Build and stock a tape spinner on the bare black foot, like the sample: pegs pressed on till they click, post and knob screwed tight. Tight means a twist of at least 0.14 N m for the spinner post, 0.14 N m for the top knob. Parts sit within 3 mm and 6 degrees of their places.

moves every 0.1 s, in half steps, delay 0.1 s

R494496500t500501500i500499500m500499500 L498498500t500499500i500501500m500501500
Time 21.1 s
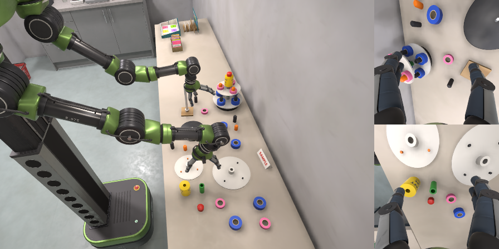C547 R505725392500600500599500514126t500425646i512574647m488574647e441639384 L510716506547588507413548487126t500575645i512426647m488426647e412654492

R499496516504492496500t500509500i500491500m500491500 L508486505500506494500t500491500i500509500m500509500
R505494541513478493500t500512500i500488500m500488500 L523468514503514486500t500488500i500512500m500512500
R512492573521462488500t500511499i500489499m500489499 L542442528508526475500t500489500i500511500m500511500
R518488600528448482500t500510499i500490499m500490499 L557422539511536467500t500489500i500511500m500511500
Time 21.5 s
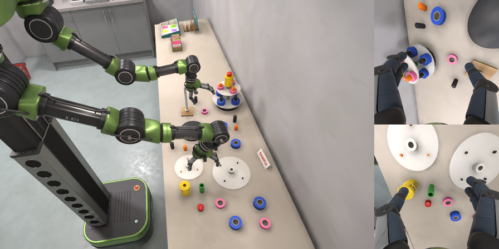C547 R506725397502600505597497522111t500435646i512563647m488563647e441639385 L512713507552585505415552492112t500565646i512436647m488436647e412654492

R517486616532438481500t500511500i500489500m500489500 L560406547515544461500t500489500i500511500m500511500
R514482624532432479500t500512500i500488500m500488500 L558398553521548460500t500489500i500511500m500511500
R506480623532430481500t500512500i500488500m500488500 L546396554529552460500t500489500i500511500m500511500
R498476620530430480500t500512500i500488500m500488500 L533398557535554463500t500489500i500511500m500511500
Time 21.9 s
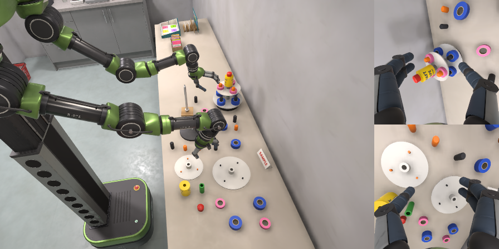C547 R510723418508596525581479555084t500449645i512550647m488550647e439640391 L524697515570571496431570520086t500552646i512449647m488449647e412653495

R490476616528430482500t500512500i500488500m500488500 L513410557541556469500t500489500i500511500m500511500
R485474613526430482500t500512500i500488500m500488500 L493426560546556476500t500489500i500511500m500511500
R477474610524428482500t500512500i500488500m500488500 L469450558549556484500t500489500i500512500m500512500
R471472606522428482500t500512500i500488500m500488500 L447476560553554490500i500507500m500507500
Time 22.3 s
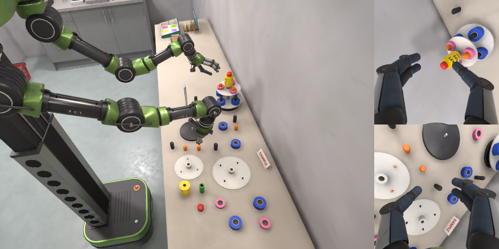C547 R509719440503590544548460578055t500463646i512536647m488536647e437640399 L527681526579559486458570558059t500539646i512462647m488462647e409655499

R466472602520426482500t500512500i500488500m500488500 L425504556552550500500t500488497i500509498m500509498
R464472597518426481500t500502500i500499500m500499500 L406528550551548508500t500496500i500504500m500504500
R460474591516426481500t500512497i500490498m500490498 L396548542549542516500t500489497i500509498m500509498
R457474587514426481500t500504500i500496500m500496500 L391560535543538520500t500476492i500519495m500519495
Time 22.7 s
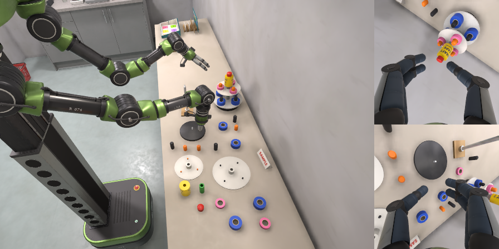C547 R503714459490585552504448585035t500474646i512526647m488526647e433641406 L513683536573565481481546587040t500529645i512471646m488471646e399662501

R453476580512426481500t500504500i500496500m500496500 L392566525536532523500t500494499i500505499m500505499
R452476576510426479500t500508498i500493499m500493499 L390566521532528525500t500510503i500494502m500494502
R450476570508426479500t500523490i500482494m500482494 L388566515528526526500
R450478566506426478500t500506499i500495499m500495499 L389566513526524526500
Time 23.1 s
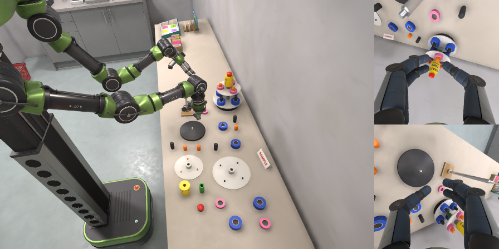C547 R495710474476583550459445573017t500484644i512518646m488518646e429642412 L493695541559579484495523597030t500523644i512476646m488476646e386669499

R453478562504426478500t500491504i500506502m500506502 L387566509524524528500
R453478560502426476500t500485506 L387564505522522528500
R453478556502426474500 L383560502518522530500
R454478552500428474500 L384558498516520529500
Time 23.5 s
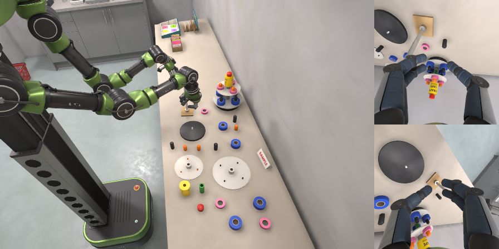C547 R487706485467587538424452544021t500481645i512519646m488519646e424643418 L473707544543590489507509599040t500529645i512472646m488472646e374674495

R458478551498428474500 L382556496516520529500
R460478549496428472500 L380552494516520529500
R464476547494428469500 L378548492513522531500
R464476547495430467500 L376544490513522533500
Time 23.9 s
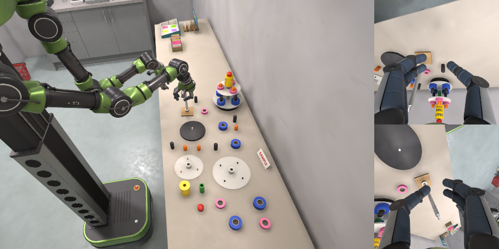C547 R479703495469593521406467505024t500479646i512520646m488520646e418644423 L451718543525597493519502598040t500529645i512472646m488472646e361677489

R468472548495432465500 L383538488511520531500
R468472550493432465500 L395532487510518527500
R472470546493436465500 L415524489506514523500
R476472542493442467500 L438518493505510516500
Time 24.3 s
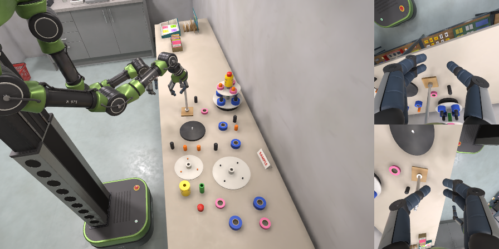C547 R474698503483598506407487465024t500479646i512520646m488520646e412646427 L430725542506600498531500595040t500529645i512472646m488472646e349678482

R481476533494456473500 L462510495503506510500
R486480525496468480500
R493488511497480488500
R496492504
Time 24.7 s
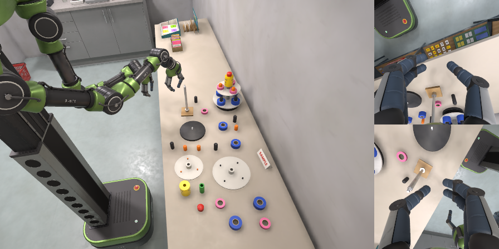C547 R471694510499600500419499442024t500479646i512520646m488520646e407647430 L424727542500600500534500594040t500529645i512472646m488472646e344678480

hold
R498498498
hold
R498498498
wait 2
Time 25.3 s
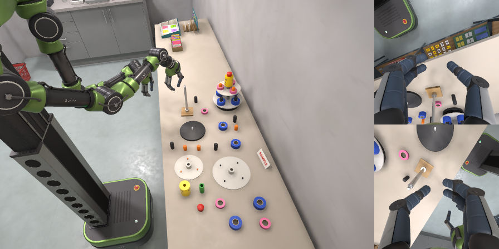C547 R472694510500600499420500439024t500479646i512520646m488520646e407647430 L424727542500600500534500594040t500529645i512472646m488472646e345678480

hold
R497496494 L496496496
hold
hold
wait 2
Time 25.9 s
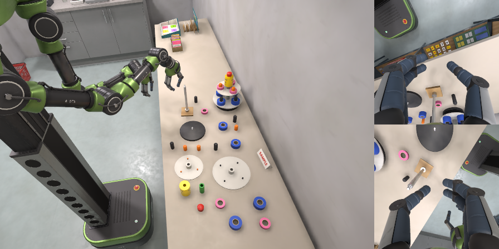C547 R471694510500600499420499439024t500479646i512520646m488520646e406647430 L424726541500600500534500594040t500529645i512472646m488472646e344678479

B504499500
B513496499
B526491497
B536488496
